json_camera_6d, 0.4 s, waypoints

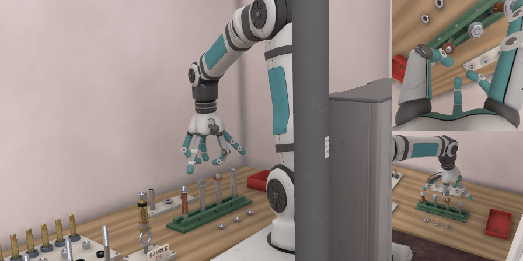R 34 93 1414, 5 98 21, -74 -11 67, 38, tips 0 -27 132, 113 -37 129, 15 22 133, -16 22 133, -113 -37 129. Camera 1337, -5 -98 -20
{"arm": {"position": [0.034, 0.093, 1.414], "rotation": [-0.676, 0.188, -0.713, -0.736, -0.111, 0.668], "gripper": 0.038, "thumb": [0.000, -0.027, 0.132], "index": [0.113, -0.037, 0.129], "middle": [0.015, 0.022, 0.133], "ring": [-0.016, 0.022, 0.133], "little": [-0.113, -0.037, 0.129]}}

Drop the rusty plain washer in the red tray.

{"arm": {"position": [0.060, 0.108, 1.392], "rotation": [-0.699, 0.186, -0.691, -0.713, -0.108, 0.692], "gripper": 0.038, "thumb": [0.000, -0.027, 0.133], "index": [0.112, -0.037, 0.129], "middle": [0.015, 0.022, 0.133], "ring": [-0.016, 0.022, 0.133], "little": [-0.112, -0.036, 0.130]}}
